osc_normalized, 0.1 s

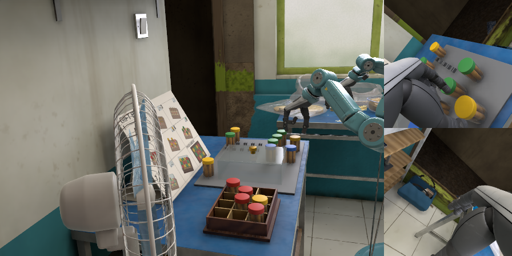R 316 -333 869, -6 0 -100, 100 0 -6, 96, tips 15 -12 123, 21 106 124, 4 106 125. L 451 130 881, 0 1 -100, -98 20 0, 33, tips 15 -13 124, 15 -80 126, 6 -43 74. Base. Camera 222 1514 1300, 41 -87 -28, -91 -41 -6

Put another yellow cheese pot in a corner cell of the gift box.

[0.000, 0.000, 0.000, 0.000, 0.000, 0.000, -1.00, 0.000, 0.000, 0.000, 0.000, 0.000, 0.000, 0.000, 0.000, 0.000, 0.000, 0.000, 0.000, 0.000, 0.000, 0.000, 0.29, 0.000, 0.000, 0.000, 0.000, 0.000, 0.000, 0.000, 0.000, 0.000, 0.000, 0.000, 0.000]
